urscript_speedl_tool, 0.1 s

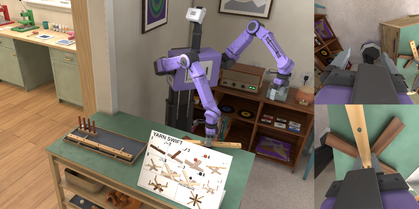R 342 1010 1307, 0 100 0, -7 0 -100, 27. L 780 773 1504, 0 100 0, -78 0 -63, 94. Base. Camera 1075, 2 50 87, 100 -3 0

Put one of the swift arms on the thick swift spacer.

speedl(in_tool([-0.009, -0.003, 0.020, 0.00, 0.00, 0.00]), a=5) # right
rq_move(212) # right
speedl(in_tool([0.000, 0.000, 0.000, 0.00, 0.00, 0.00]), a=5) # left
rq_move(0) # left
set_base([0.000, 0.000, 0.00])
